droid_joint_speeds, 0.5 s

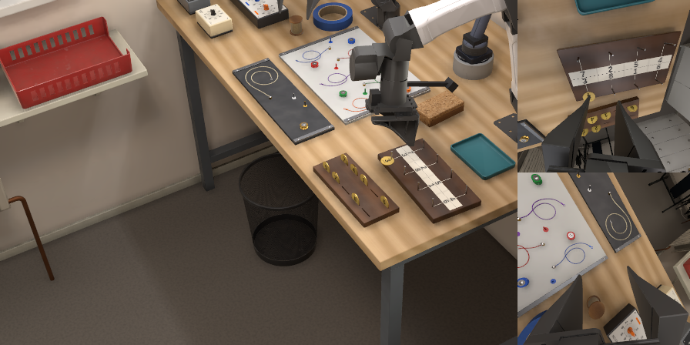R joints -32 -15 130 48 62 79, 335 -333 117, 47 26 -84, 86 -34 38, 75. L joints 20 11 99 64 102 -3, 355 231 94, 16 16 -97, 36 91 21, 44. Camera 1228 1436 1334, -29 -69 -67, -89 45 -8

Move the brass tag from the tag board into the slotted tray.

[0.00, 0.00, 0.00, 0.00, 0.00, 0.00, 0.00, 0.41, 0.15, 0.02, -0.02, 0.35, -1.03, 0.41]
